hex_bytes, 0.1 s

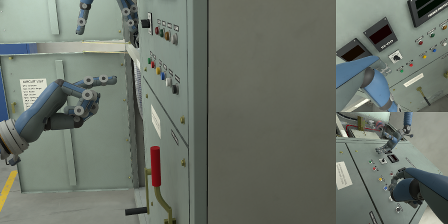R -171 293 935, 97 20 11, 12 -84 53, 0, tips 56 123 151, 51 176 193, 9 64 104, -18 60 95. L -219 102 1336, 1 100 0, -98 1 -19, 154, tips 27 17 196, 37 -167 198, 7 -168 200, -22 -169 194. Camera 1489, -1 30 95, 100 3 0

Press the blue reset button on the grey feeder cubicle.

8028037F7800800800FFF8008008008008008008008008008008008007F88967FD800800800000800800800800800800800800800800800800
